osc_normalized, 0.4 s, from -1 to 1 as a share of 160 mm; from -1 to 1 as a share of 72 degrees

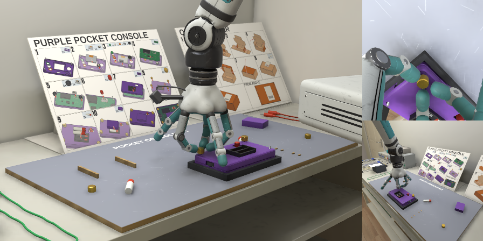R 414 266 53, 0 0 -100, 19 -98 0, 21, tips 0 -19 132, 109 -35 132, 11 15 132, -11 15 132, -110 -36 131. Base. Camera -617 859 424, 86 -45 -25, -46 -89 2

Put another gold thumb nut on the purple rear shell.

[0.000, 0.002, 0.056, 0.000, 0.000, 0.000, 0.73, 0.000, 0.000, 0.000, 0.012, -0.005, -0.013, 0.000, 0.000, 0.000, 0.000, 0.000, 0.000, -0.007, -0.003, -0.006, 0.000, 0.000, 0.000]
